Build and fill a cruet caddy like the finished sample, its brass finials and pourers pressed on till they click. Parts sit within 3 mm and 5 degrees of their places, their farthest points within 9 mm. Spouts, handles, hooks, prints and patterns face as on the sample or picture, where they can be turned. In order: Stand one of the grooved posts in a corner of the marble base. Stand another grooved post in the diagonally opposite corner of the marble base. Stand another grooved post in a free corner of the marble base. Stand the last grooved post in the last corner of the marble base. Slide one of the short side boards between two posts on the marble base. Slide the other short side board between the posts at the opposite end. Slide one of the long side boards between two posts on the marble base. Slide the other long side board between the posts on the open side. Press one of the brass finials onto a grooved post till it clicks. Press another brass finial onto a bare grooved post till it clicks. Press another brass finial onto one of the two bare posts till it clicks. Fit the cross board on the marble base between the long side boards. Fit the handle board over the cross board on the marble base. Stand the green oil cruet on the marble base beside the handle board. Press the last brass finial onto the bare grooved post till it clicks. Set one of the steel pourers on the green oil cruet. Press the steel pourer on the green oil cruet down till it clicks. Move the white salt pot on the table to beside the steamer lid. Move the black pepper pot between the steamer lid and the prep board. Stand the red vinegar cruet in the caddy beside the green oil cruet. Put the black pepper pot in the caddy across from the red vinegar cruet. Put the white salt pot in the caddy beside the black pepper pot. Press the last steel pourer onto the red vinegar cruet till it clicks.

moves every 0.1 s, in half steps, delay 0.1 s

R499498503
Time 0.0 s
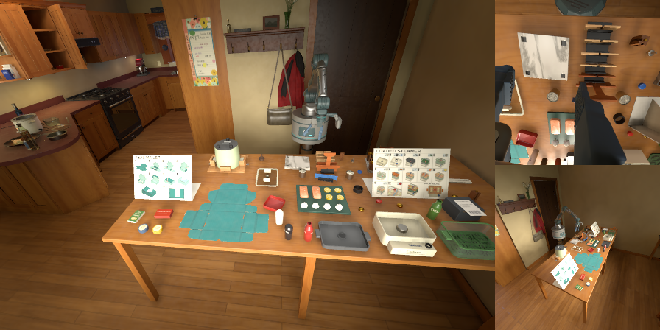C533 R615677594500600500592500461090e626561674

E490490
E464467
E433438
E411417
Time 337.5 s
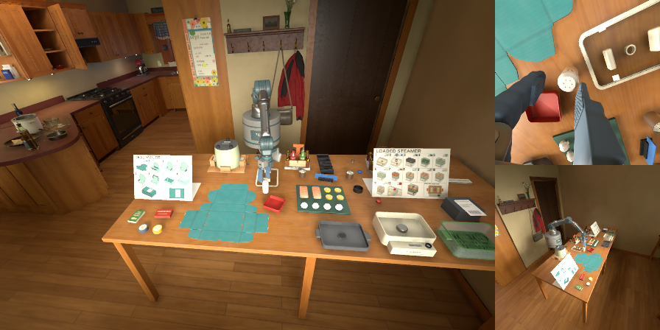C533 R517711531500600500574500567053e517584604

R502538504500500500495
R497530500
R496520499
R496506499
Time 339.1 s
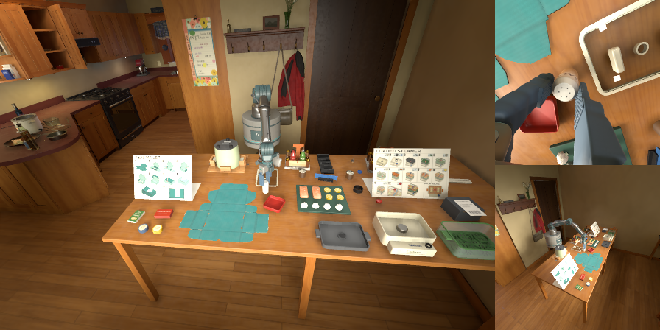C533 R518720531500600500574500567040e517591602

hold
R500476503
R500454503
R499424501
R497404503
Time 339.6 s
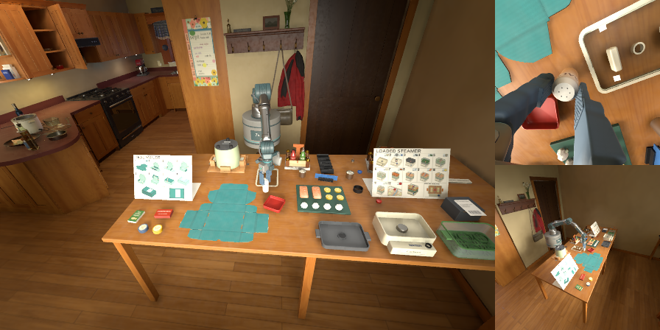C533 R518715531500600500574500567040e517585604

R497386503
R499376504
R500372503
R499372501
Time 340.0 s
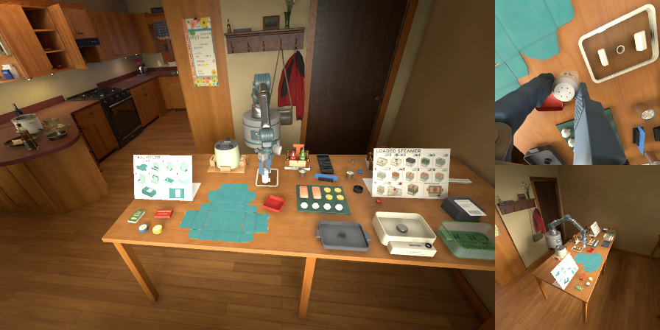C533 R518695531500600499574501567040e517573609

R500380503
R502392507500498500500
R512422519500490500500
R524454536500478500500
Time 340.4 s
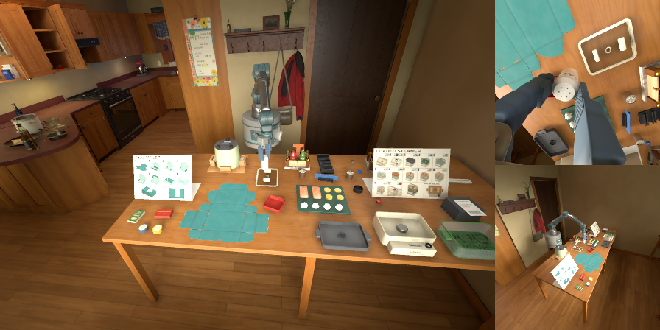C533 R518670531500600499574501567040e517560617

R544480558501462501500
R562490576501448501500
R573494590500440500500
R574494595502438499500
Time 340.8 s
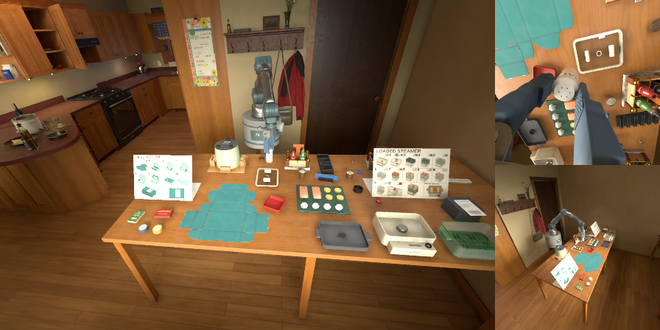C533 R529664544499600499550501587040e523548628

R574494595502438499500
R575494594502438499500
R574494595502436500500
R574494596502436500500
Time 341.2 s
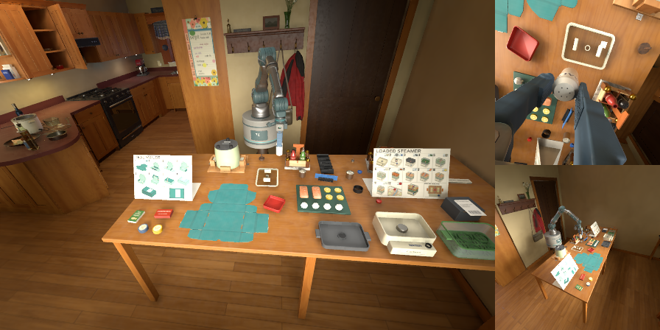C533 R543663561500600499512501599040e529541637

R574494596502438500500
R576494595502438500500
R574494595500438500500
R575494594500436500500
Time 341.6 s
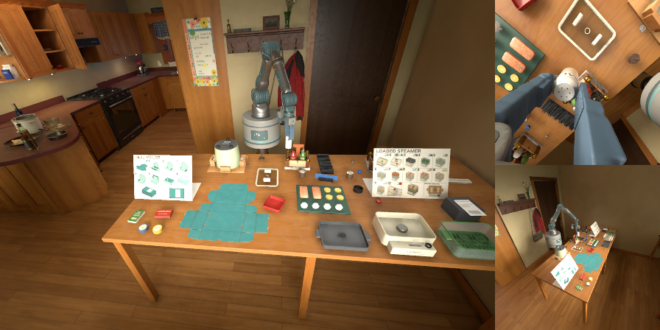C533 R559663581499600499466500594040e535534648

R576494595501436498500
R575494594503438499500
R574494593503440500500
R569496586501442499500
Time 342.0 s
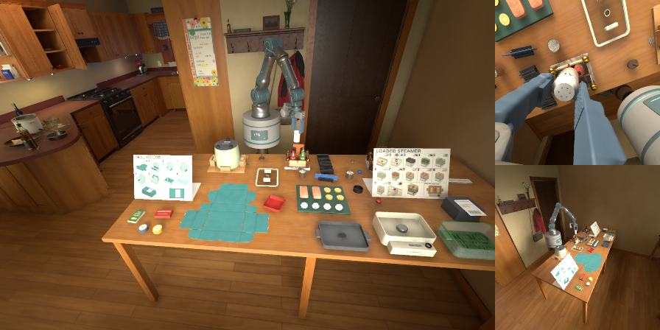C533 R574662601499600499428500569040e541530659

R556502570502452499500
R539514549502466499500
R521544528502482499500
R509576511
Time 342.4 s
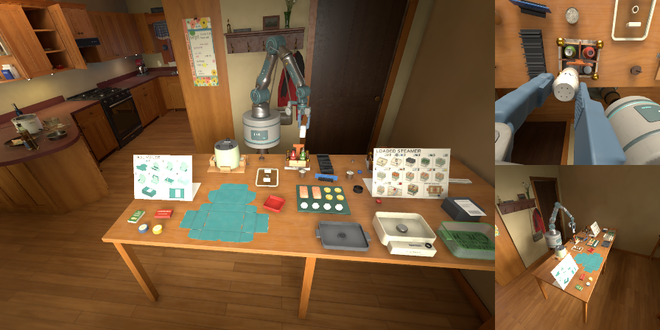C533 R586663615499600499408499540040e545529665

R503602503
R501610502
R499598503
R497578503
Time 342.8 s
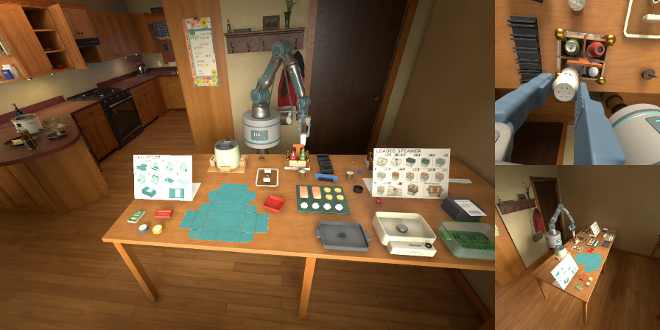C533 R588686616499600500407499537040e558540651

R497552503
R497530503
R499512503
hold
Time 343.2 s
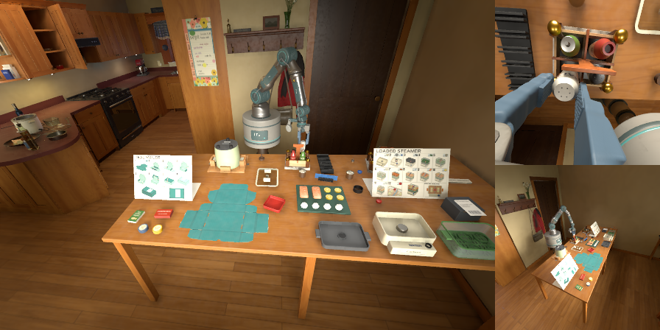C533 R588696617499600500407499537040e562545647

hold
hold
R500514500
R499532498500498500500
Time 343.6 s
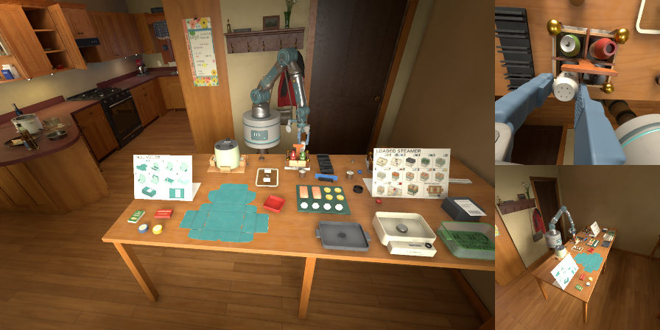C533 R588697617499600500407500537040e562546647

R500552496
R500558496
R497552499
R498538501
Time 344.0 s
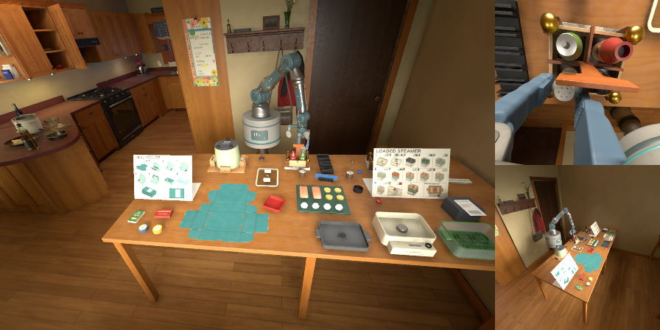C533 R588709615499600500407499537040e567553641

R498524501
R499514503
hold
hold
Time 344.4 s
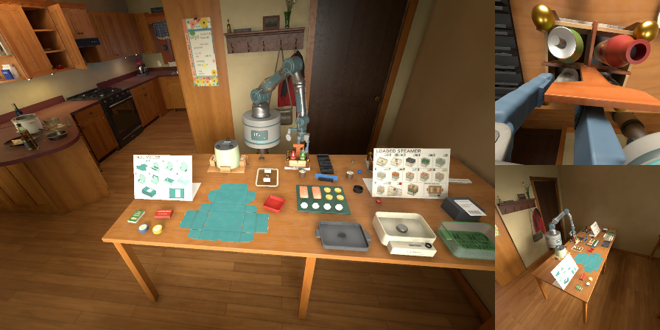C533 R588714615499600500407499537040e569558637

hold
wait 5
R498500501499500498500
R496502500
R496502501
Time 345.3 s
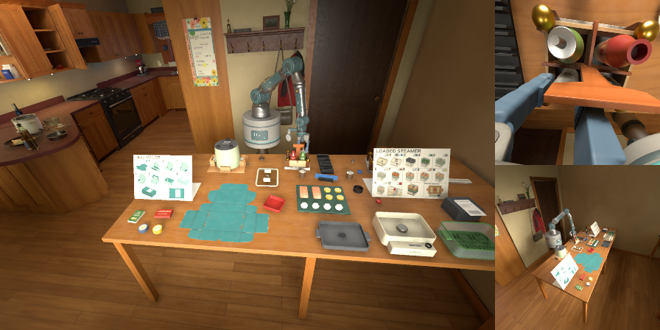C533 R588714615500600500407500537040e569559637

R499500503
R499500503
hold
hold
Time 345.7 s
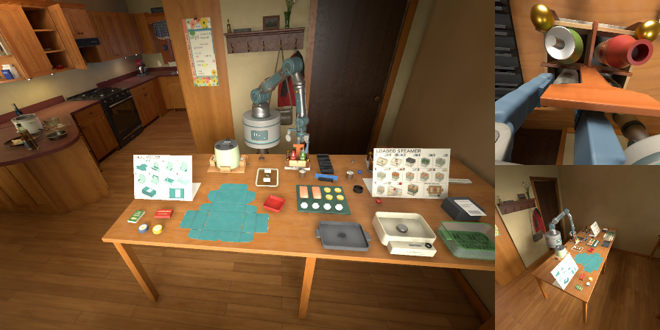C533 R588715615500600500407500537040e569559637

R499496503
R499494503500500500510
R499494503500500500507
hold
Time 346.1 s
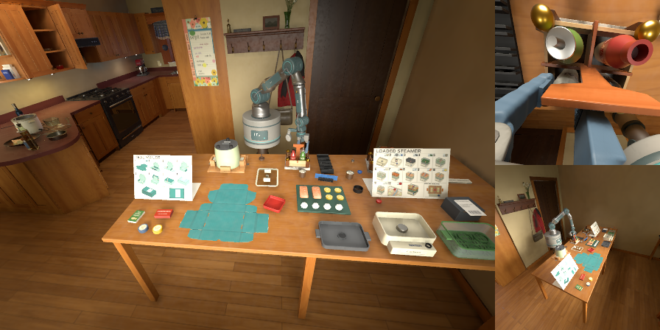C533 R588715615500600500407500537041e569559637

hold
hold
R498498501
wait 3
R497482503
R495464504
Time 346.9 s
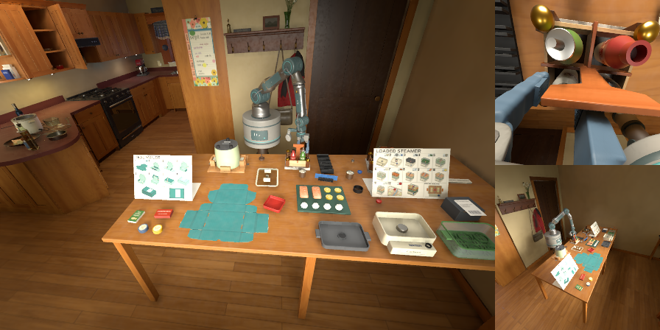C533 R588714615500600500407500537047e569558637

R495440504
R497426503
R499414503
R499412503
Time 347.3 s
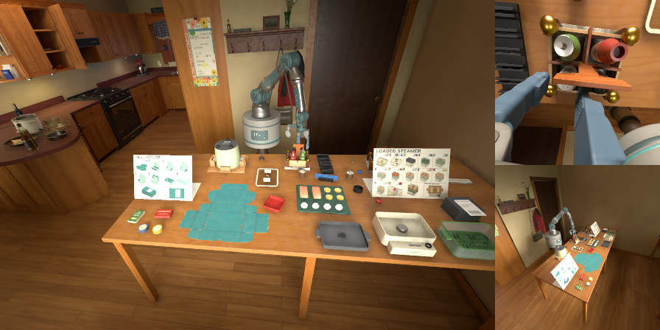C533 R587702615500600500407500537047e562547645

R499424503
R497442503
R499468503
R498488501
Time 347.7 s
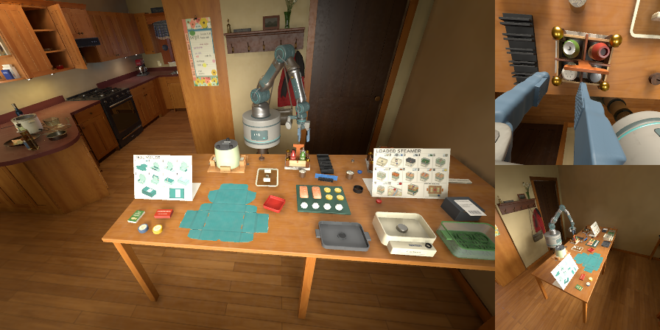C533 R587688615500600500407500537047e557540651

hold
hold
B500501500
B499509500
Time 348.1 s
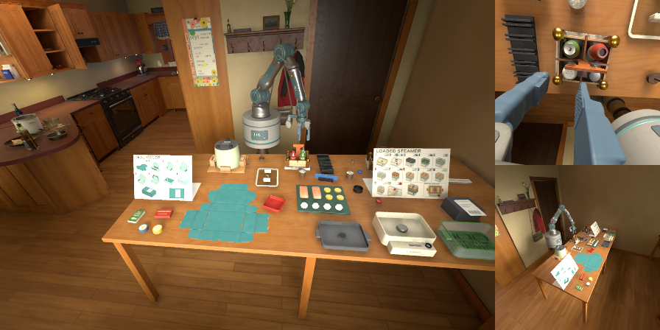C533 R587687615500600500407500537047e557540651

B498524500
R503498503 B497540500
B497550501
B496552501
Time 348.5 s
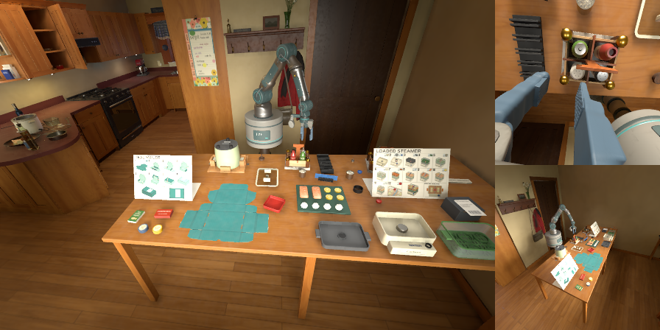C533 R598687614501600500407501537047e571540650

B496547501
B497535500
B499519500
hold
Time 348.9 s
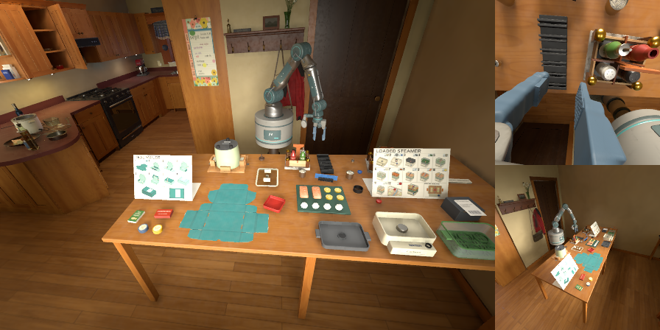C533 R617687612500600500407500536047e586539648

hold
hold
hold
hold
